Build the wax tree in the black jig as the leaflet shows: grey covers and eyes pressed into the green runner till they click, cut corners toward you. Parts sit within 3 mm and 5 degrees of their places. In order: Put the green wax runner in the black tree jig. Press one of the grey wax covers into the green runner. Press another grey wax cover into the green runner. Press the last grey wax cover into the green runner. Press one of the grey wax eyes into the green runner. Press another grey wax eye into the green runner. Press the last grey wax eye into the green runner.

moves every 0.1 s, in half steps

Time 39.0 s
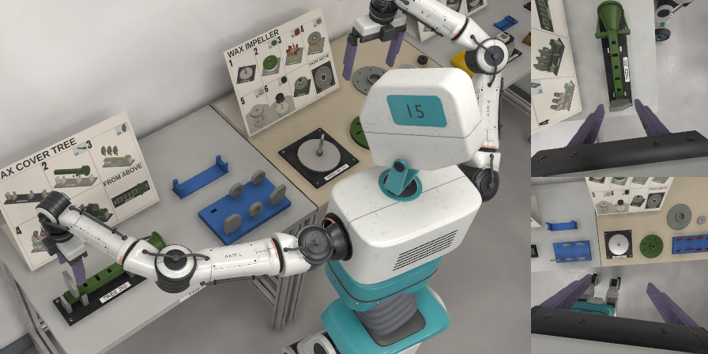C550 R591796591500600500589500546128e656760568 L407871470500600501567501426070e475812439

L571476542498468500500
L580496547500464498500
L582506551500464498500
L584508552500464498500
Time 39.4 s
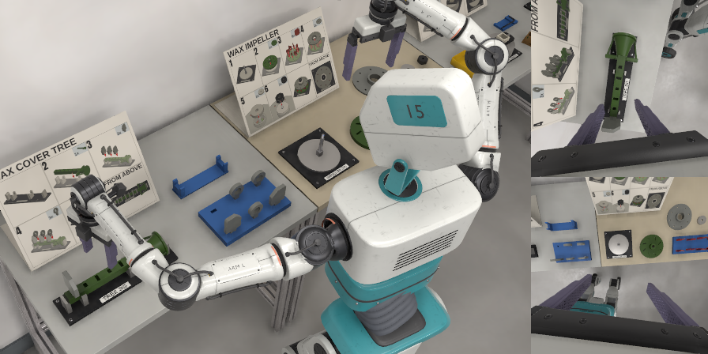C550 R591796590500600500589500546128e656760568 L425869481499600500586501448070e478815430

L584508552501464496500
L584508550501464496500
L584508552502462498500
L584508552502462498500
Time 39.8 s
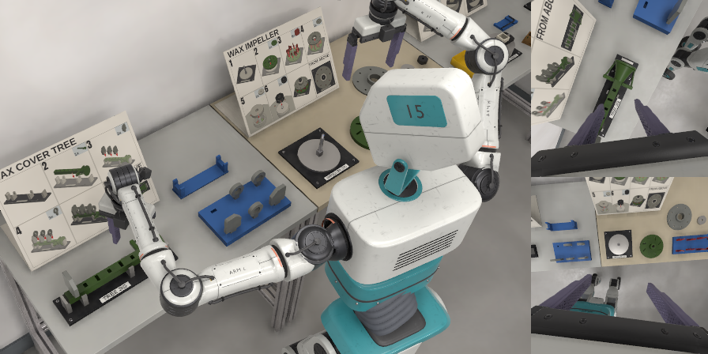C550 R591796590500600500589500546128e656760568 L441870491499600500596501471070e480817428

L584510552501464496500
L584508552501464496500
L584508552500464498500
L584508552500464498500
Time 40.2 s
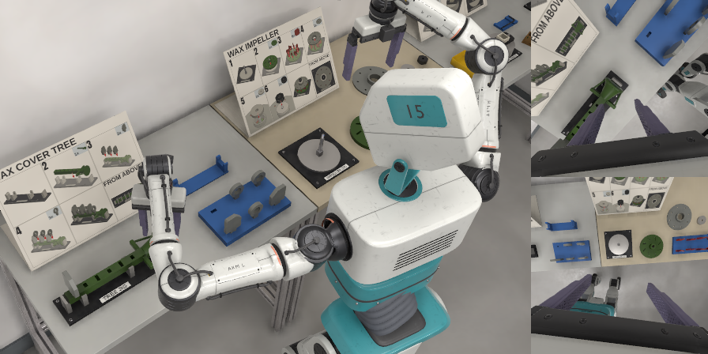C550 R591796590500600500589500546128e656760568 L461871504499600500600501501070e478816430

Re502500500 L584508550502464498500e488484530
L582506551502464498500
L582504551502464498500
L584508550499464496500
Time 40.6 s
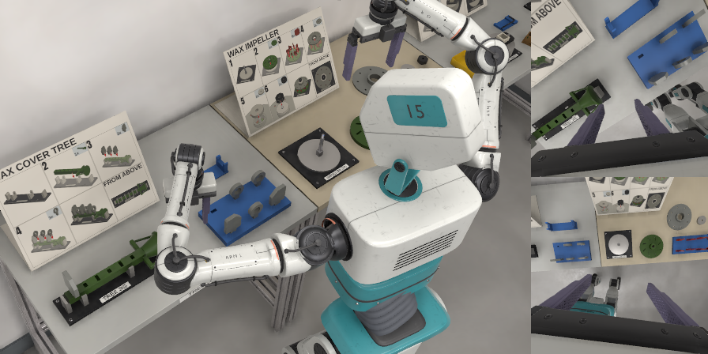C550 R591796590500600500589500546128e656760568 L477872513499600500597501525070e476812438

L582508551500464498500
L582506551502464498500e491474562
L582506551502462498500e493472566
L578510549502464498500e496478569
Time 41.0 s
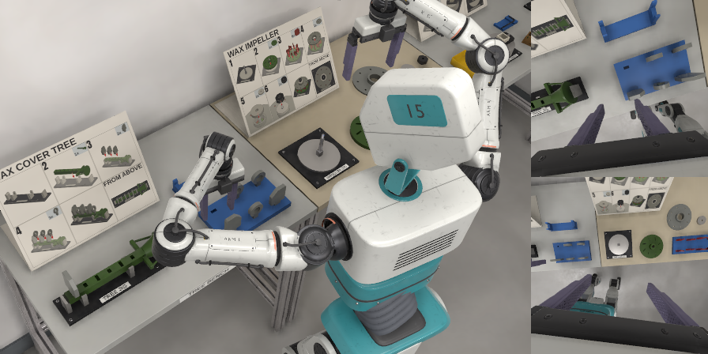C550 R591796590500600500589500546128e656759568 L497874526499600500585501553070e473807452

L565526541502470498500e499490561
L549538531502478500500e502494552
L527542516500488500500e501502532
L511536506
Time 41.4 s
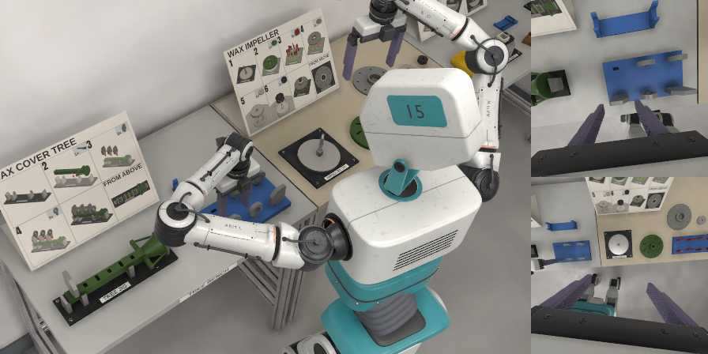C550 R591796591500600500589500546128e656760568 L506881531499600500577501564070e473805464

L502522502502498498500
hold
hold
hold
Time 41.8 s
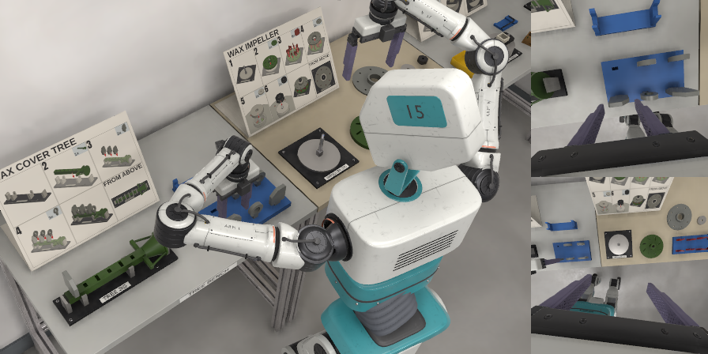C550 R591796590500600500589500546128e656760568 L506884531500600500576500565070e473806464

L498520500500500500503
L498540500
L498552500
L500556500
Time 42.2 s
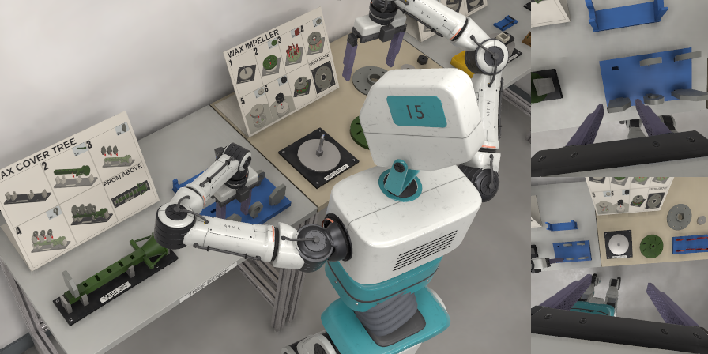C550 R591796591500600500589500546128e656760568 L506893531500600500576500565073e473809465

L500552500500500500495
L500542500
L500524500
L500508500500500500505
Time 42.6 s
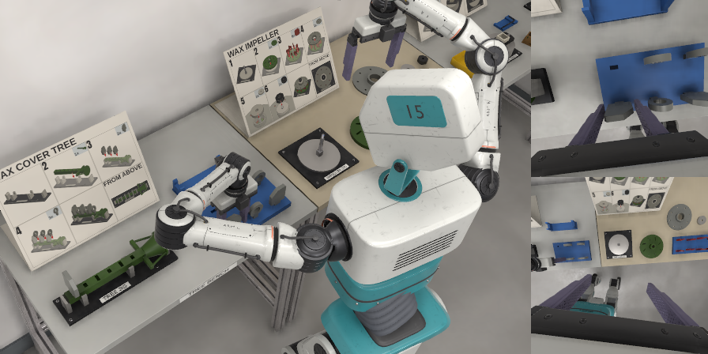C550 R591796591500600500589500546128e656760568 L506900531500600500576500565068e473812467

hold
L500500500500500500460
L500500500500500500460
L500500500500500500460
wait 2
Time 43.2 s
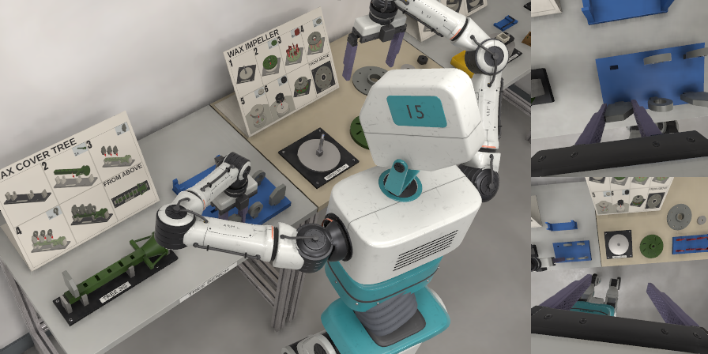C550 R591796591500600500589500546128e656760568 L506900531500600500576500565054e473812467

L500500500500500500490
L500498500500500500490
L500486500500500500490
L500474500
L500466500
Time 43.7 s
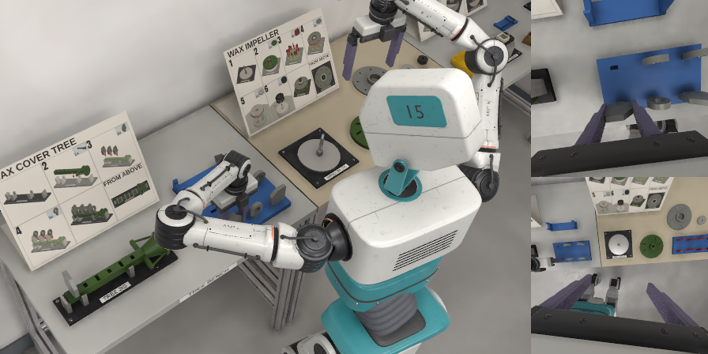C550 R591796591500600500589500546128e656760568 L506897531500600500576500565054e473811466

L500466500
L500478500
L500492500
hold
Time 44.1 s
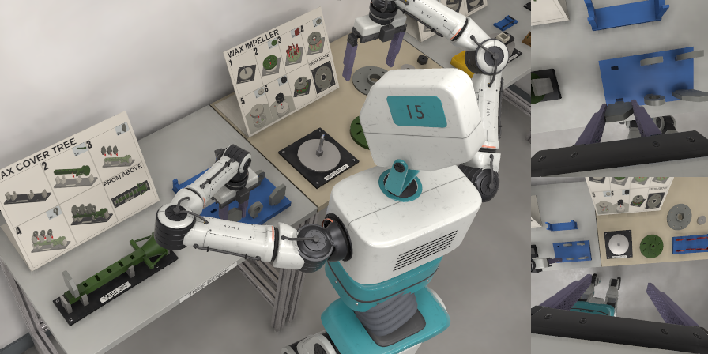C550 R591796591500600500589500546128e656760568 L506892531500600500576500565054e473810465

hold
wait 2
L500478500e502484500
L500452498
L495428497500502500500
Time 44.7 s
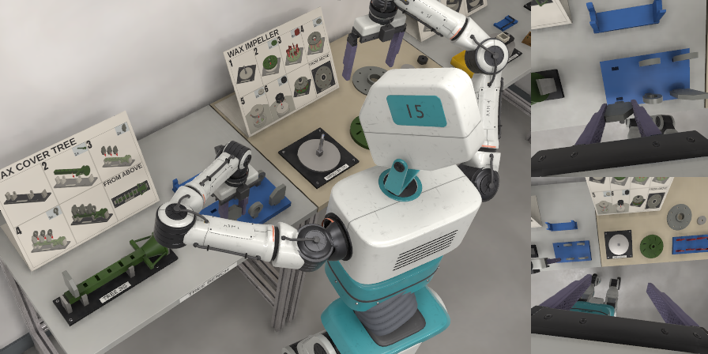C550 R591796591500600500589500546128e656760568 L506887531500600500576500565054e473807465

L489418492500508500500
L465430481500518500500
L441454466498530500500
L429478458498536500500
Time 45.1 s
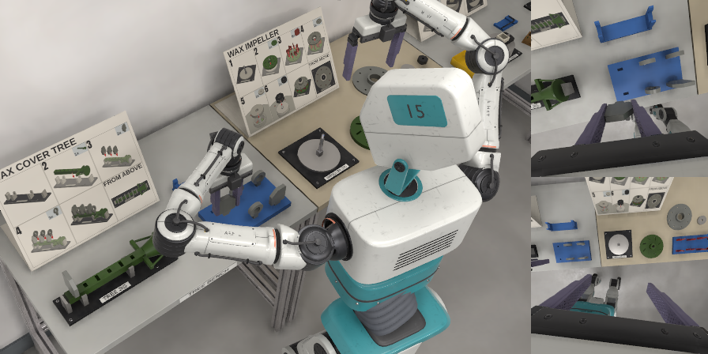C550 R591796591500600500589500546128e656760568 L499873527500600500584499554054e473806456

L427494456500536502500
L427500458500536502500
L425500458498538502500
L425500456498538502500
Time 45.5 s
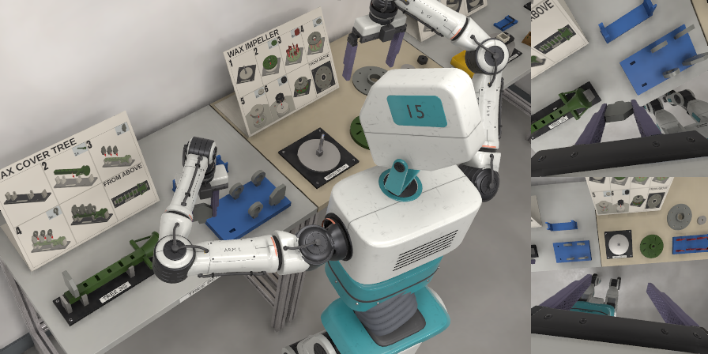C550 R591796590500600500589500546128e656760568 L485872519500600501595499532054e475811443

L427500456498538500500
L427500456500538502500
L427500458500538502500
L427500458498538502500
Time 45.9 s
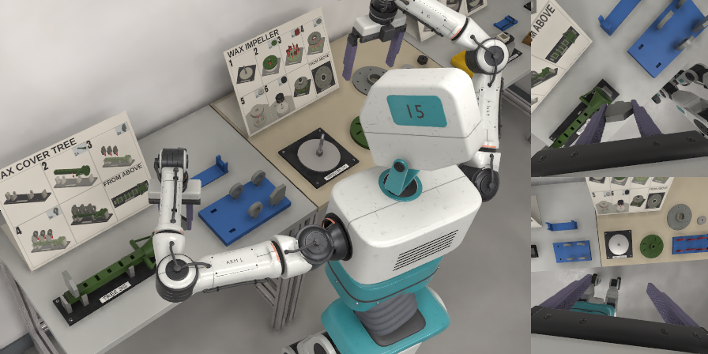C550 R591796591500600500589500546128e656760568 L469872509500600501600500504054e477814434

L427500458498538502500
L427500458500538502500
L425500456500538502500
L425500456500538502500
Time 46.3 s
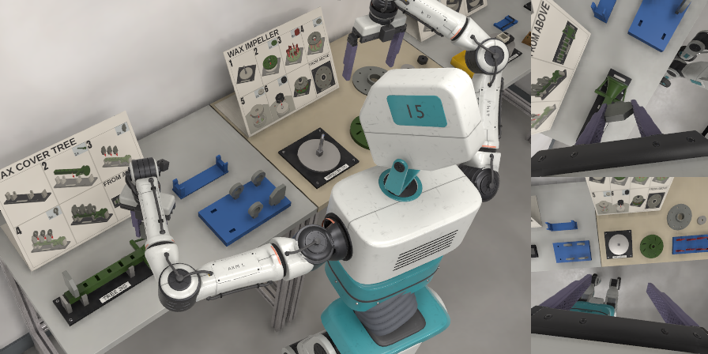C550 R591796590500600500589500546128e656760568 L451872499500600501596500472054e479816430

L427500458498538502500
L427500458498538502500
L427500458500538502500
L427500456500538502500
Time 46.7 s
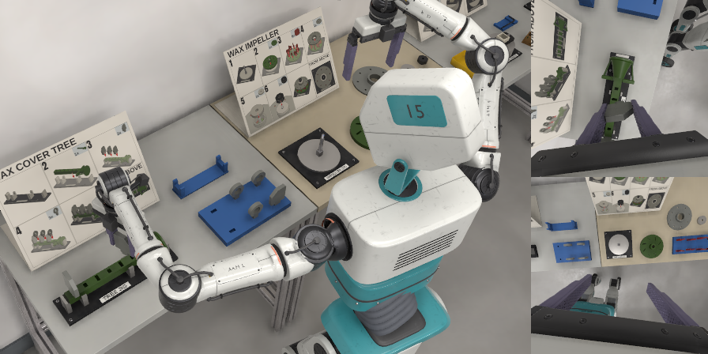C550 R591796591500600500589500546128e656760568 L435872490501600500584500446054e479816430

L427502458498538502500
L432516461498536502500
L441530468500532502500
L463538479500520502500
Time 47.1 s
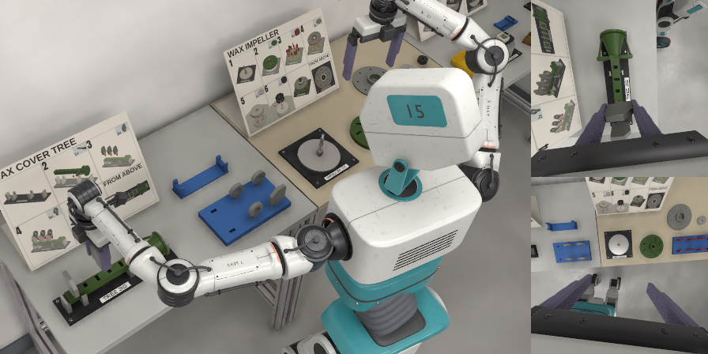C550 R591796591500600500589500546128e656760568 L421875482501600500569499428054e477816433

L485540492
L498536500
L502530502
L500518500
